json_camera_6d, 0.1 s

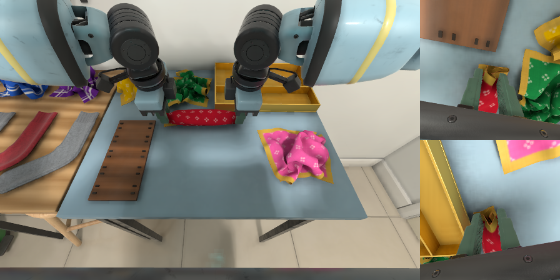R 77 -66 464, -1 45 89, -1 89 -45, 22. L -119 -67 462, 1 44 90, 0 -90 44, 22. Base. Head 0 54. Camera 371, 0 -58 -81
{"right": {"position": [0.077, -0.066, 0.464], "rotation": [1.000, 0.008, 0.003, -0.005, 0.891, -0.455], "gripper": 0.022}, "left": {"position": [-0.119, -0.067, 0.462], "rotation": [-1.000, 0.008, 0.007, -0.004, -0.897, 0.442], "gripper": 0.022}, "base": [0.000, 0.000, 0.000], "head": [0.002, 0.950]}

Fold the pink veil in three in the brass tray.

{"right": {"position": [0.082, -0.075, 0.444], "rotation": [1.000, 0.008, 0.002, -0.005, 0.874, -0.485], "gripper": 0.022}, "left": {"position": [-0.123, -0.078, 0.442], "rotation": [-1.000, 0.008, 0.007, -0.004, -0.881, 0.473], "gripper": 0.022}, "base": [0.000, 0.000, 0.000], "head": [0.001, 0.950]}
